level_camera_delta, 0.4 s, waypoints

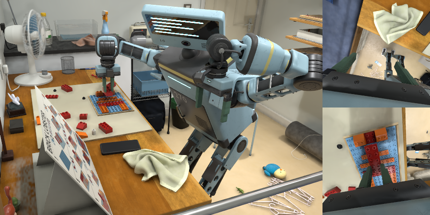R -235 564 1398, 0 100 1, 92 0 39, 25. L 179 418 886, 0 100 0, -55 0 83, 110. Base. Camera 645, 2 42 91, 100 -5 0

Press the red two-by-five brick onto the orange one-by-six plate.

R500516502500499500476 L500499500 B500500500
